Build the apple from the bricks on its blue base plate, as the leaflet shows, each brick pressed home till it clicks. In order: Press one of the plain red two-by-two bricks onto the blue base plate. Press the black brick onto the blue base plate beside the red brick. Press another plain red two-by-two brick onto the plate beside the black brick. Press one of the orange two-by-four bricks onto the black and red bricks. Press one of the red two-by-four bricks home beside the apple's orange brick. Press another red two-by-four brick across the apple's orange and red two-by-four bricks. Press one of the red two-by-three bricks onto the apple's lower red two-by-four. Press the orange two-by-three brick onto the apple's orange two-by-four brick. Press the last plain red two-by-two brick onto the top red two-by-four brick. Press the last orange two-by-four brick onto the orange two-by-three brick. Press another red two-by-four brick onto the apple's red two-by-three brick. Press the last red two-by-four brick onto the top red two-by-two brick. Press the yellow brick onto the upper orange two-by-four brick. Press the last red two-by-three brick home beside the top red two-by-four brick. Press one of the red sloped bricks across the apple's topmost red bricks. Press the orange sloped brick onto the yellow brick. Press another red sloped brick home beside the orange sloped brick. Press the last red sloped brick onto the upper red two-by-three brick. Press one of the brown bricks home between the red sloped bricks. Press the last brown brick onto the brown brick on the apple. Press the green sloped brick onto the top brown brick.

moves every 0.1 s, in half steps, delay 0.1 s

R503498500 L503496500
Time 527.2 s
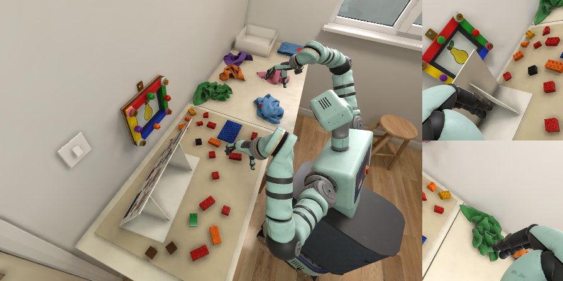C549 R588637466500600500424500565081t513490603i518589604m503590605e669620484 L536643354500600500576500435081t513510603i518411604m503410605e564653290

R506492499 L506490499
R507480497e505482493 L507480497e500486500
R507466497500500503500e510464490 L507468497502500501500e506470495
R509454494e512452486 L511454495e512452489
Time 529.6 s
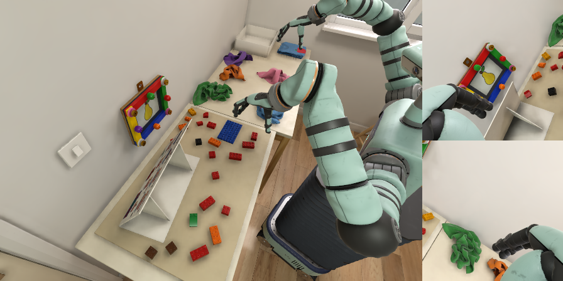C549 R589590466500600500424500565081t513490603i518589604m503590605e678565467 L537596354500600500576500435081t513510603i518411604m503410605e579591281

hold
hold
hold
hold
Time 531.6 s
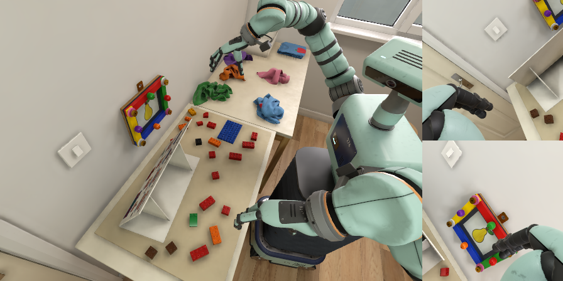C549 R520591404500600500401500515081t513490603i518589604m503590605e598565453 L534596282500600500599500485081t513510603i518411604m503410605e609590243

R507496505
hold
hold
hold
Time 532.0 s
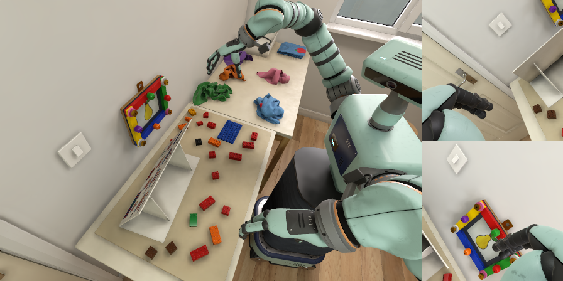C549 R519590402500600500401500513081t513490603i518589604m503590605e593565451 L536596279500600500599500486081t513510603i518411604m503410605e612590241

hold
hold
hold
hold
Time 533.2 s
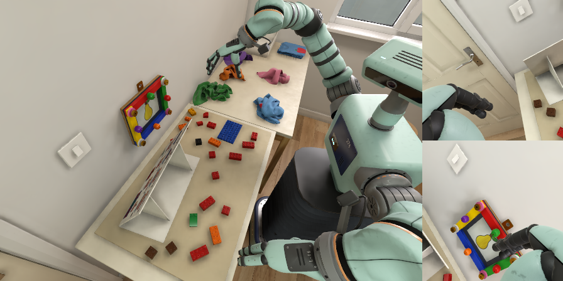C549 R518590402500600500401500513081t513490603i518589604m503590605e593565451 L535603271503598518600495508081t513510603i518411604m503410605e613596238

L480574483540460482500e480572486
L470584508543464477500e463580493
L461588541541470473500e443578504
L457588575536474469500e425574520
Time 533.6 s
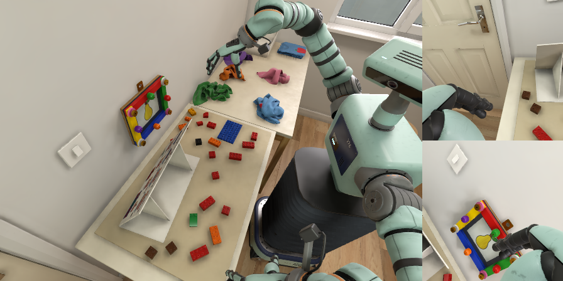C549 R518590402500600500401500513081t513490603i518589604m503590605e593565451 L529620271509586550591473530081t513510603i518411604m503410605e609613235

L454582607530480468500e413570534
L458568636523488467500e401554550
L466554655514494470500e397536562
L479540661504498473500e400520572
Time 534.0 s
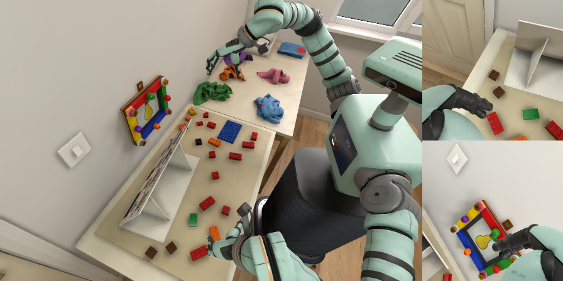C549 R518590402500600500401500513081t513490603i518589604m503590605e593565451 L519637297522570568576444533081t513510603i518411604m503410605e590627242

L491526658495498479500e406502578
L502516646490500486500
L512510626487502491500
L515504601486500495500
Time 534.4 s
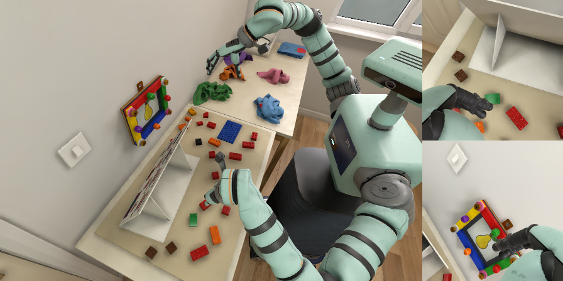C549 R518591402500600500401500513081t513490603i518589604m503590605e593565451 L518644330532569565567435536081t513510603i518411604m503410605e570628258

L516502575488500499500
L514500549492500501500
L509498526496500499500
hold
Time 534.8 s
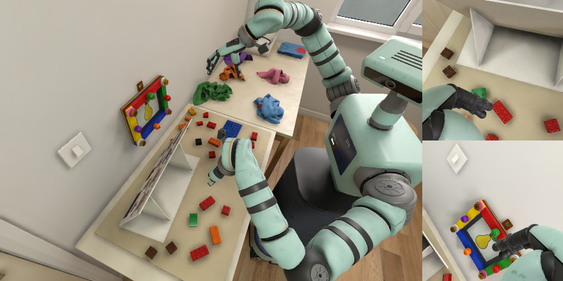C549 R518590402500600500401500513081t513490603i518589604m503590605e593565451 L520645345533574558566438542081t513510603i518411604m503410605e561623269

L502496501
hold
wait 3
L504496501
L504494501
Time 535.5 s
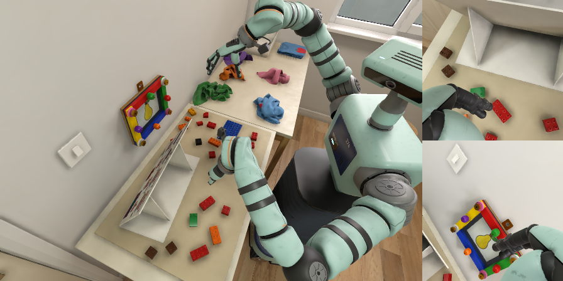C549 R518591402500600500401500513081t513490603i518589604m503590605e593565451 L520645345533574558566437542081t513510603i518411604m503410605e561623270

L504494501
hold
hold
L485486507500492500500t500498501i500502501m500503500
L464474513502486501500t500492501i500508501m500508500
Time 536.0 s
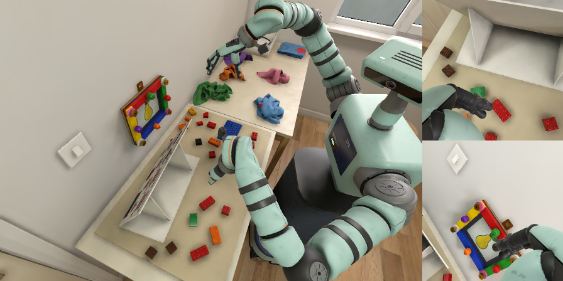C549 R518591402500600500401500513081t513490603i518589604m503590605e593565451 L521644345533574559566437542081t513510603i518411604m503410605e561623270

L445466522503478502500t500489501i500511501m500512500
L432462528503472502500t500488500i500512500m500512500
L425458530503470502500t500488500i500511500m500512500
L422460531502468504500t500488500i500511500m500512500
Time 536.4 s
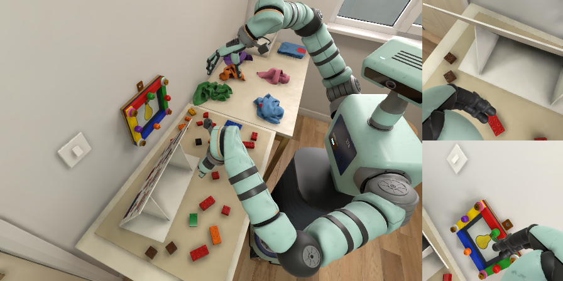C549 R518591402500600500401500513081t513490603i518589604m503590605e593565451 L511639349525573564560437549069t513502605i518420606m504419605e556618279

L420466530502466504500t500495500i500503500m500502500
L420470530502466504500t500489500i500507500m500504500
L421474532502468504500t500497500i500503500m500503500
L424478532504470505500t500494500i500505500
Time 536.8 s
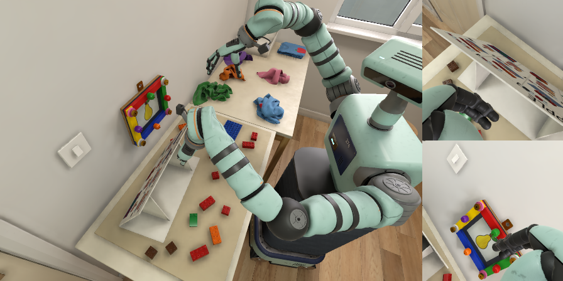C549 R518591402500600500401500513081t513490603i518589604m503590605e593565451 L490631356507572569546436562048t513490605i518430605m504429605e552610295

L441484525502474504500t500501500i500501500m500502500
L461490517500480503500m500501500
L483494507
L499496502499496504500
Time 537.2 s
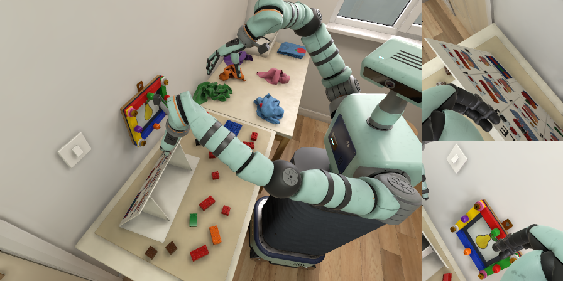C549 R518591402500600500401500513081t513490603i518589604m503590605e593565451 L475628361493571571534435568040t513487605i518434606m504433605e552604316

hold
hold
hold
hold
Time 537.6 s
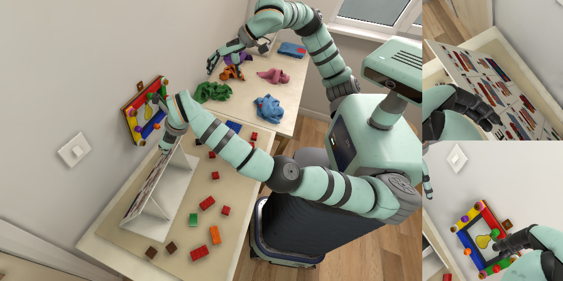C549 R518590402500600500401500513081t513490603i518589604m503590605e593565451 L474628362491571570534436569041t513488605i518434606m504433605e552603317

hold
L508498499
hold
hold
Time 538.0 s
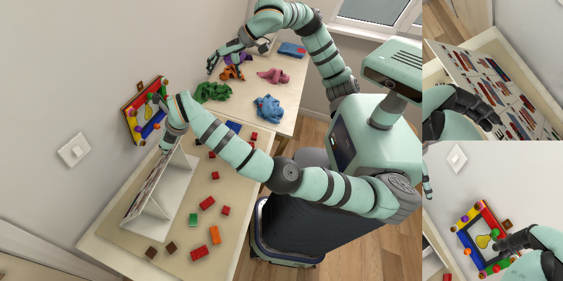C549 R518591402500600500401500513081t513490603i518589604m503590605e593565451 L475628362491571570534436569041t513488605i518434606m504433605e552604316

hold
hold
R503498500
R505504493494500498500
R506512485485498494500
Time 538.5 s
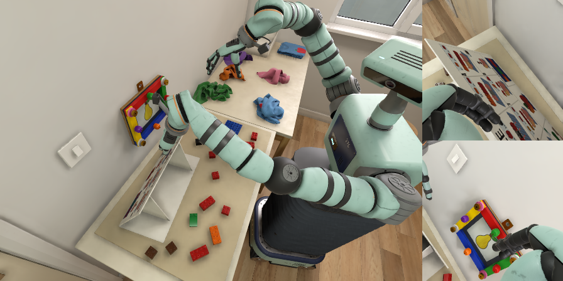C549 R518591402500600499401500513081t513490603i518589604m503590605e593565451 L475628362491571570534436569041t513488605i518434606m504433605e552604316

R507522476475496490500e488518511
R511532466466498486500e487522515
R518534457455500480500e483532520
R524534448444500475500e482540526
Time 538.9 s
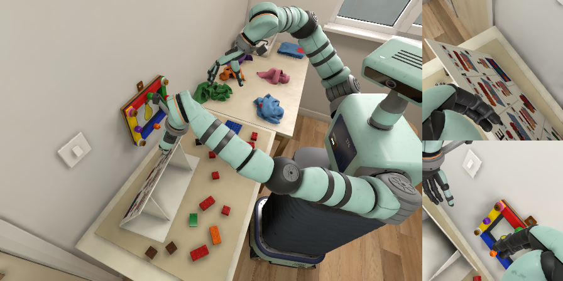C549 R520597395509597478401512510081t513490603i518589604m503590605e591568454 L475628362491571570534436569041t513488605i518434606m504433605e552604316

R529528442434504468500e483550535
R534514441424510461500e482554536
R536500445416514453500e487560542
R534480455410520444500e490566545
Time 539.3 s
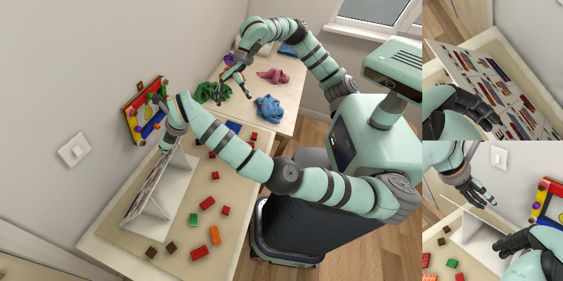C549 R526601382527574439407536503081t513490603i518589604m503590605e588577461 L475628362491571570534436569041t513488605i518434606m504433605e552604316

R526462470405526433500e494574547
R513448492402532424500e501576550
R497438518400536412500e509578550
R479440547400536402500e516580550
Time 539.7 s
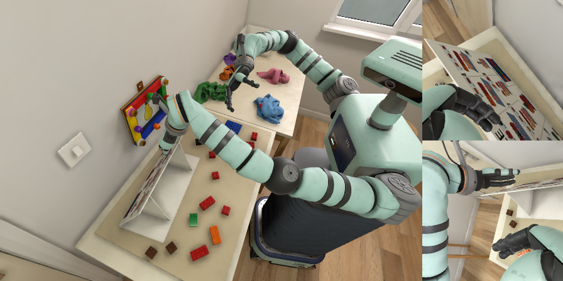C549 R531590375525490404438575476081t513490603i518589604m503590605e588591471 L475628362491571570534436569041t513488605i518434606m504433605e552604316

R463454574400538395500e523576548
R451478597402538389500e531572546
R445508613404536383500
R446540621407532378500
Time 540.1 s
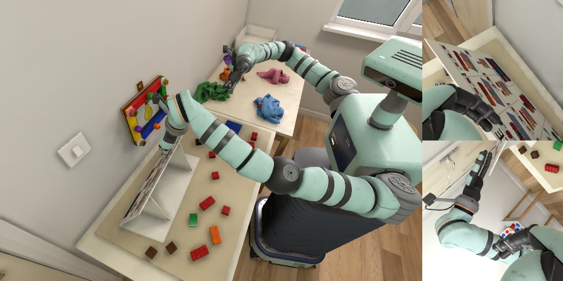C549 R520581394462430439488569428081t513490603i518589604m503590605e594606482 L475628362491571570534436569041t513488605i518434606m504433605e552604316

R456572618412530379500
R476598608417530382500
R498618594423528384500e552542530
R520632575428526388500
